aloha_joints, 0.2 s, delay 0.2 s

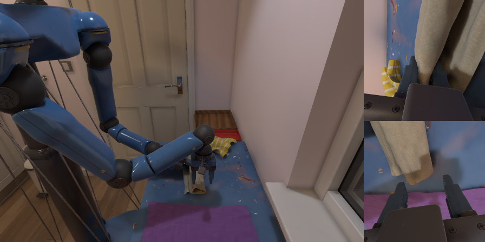R joints -22 22 89 0 -112 -72, 517 -37 902, -3 -1 -100, 100 8 -3, 59. L joints -33 -15 104 -43 -48 -35, 485 91 848, 83 7 -55, -55 -4 -84, 23. Torso joints 708. Base. Camera 494 -612 1504, -7 87 -48, 100 6 -5
[-0.570, -0.257, 1.813, -0.755, -0.834, -0.611, 0.24, -0.384, 0.380, 1.548, 0.008, -1.959, -1.264, 0.63, 0.708, 0.000, 0.000, 0.000]

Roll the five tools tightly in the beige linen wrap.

[-0.594, -0.273, 1.790, -0.866, -0.790, -0.497, 0.23, -0.414, 0.563, 1.210, 0.086, -1.989, -1.212, 0.63, 0.708, 0.000, 0.000, 0.000]
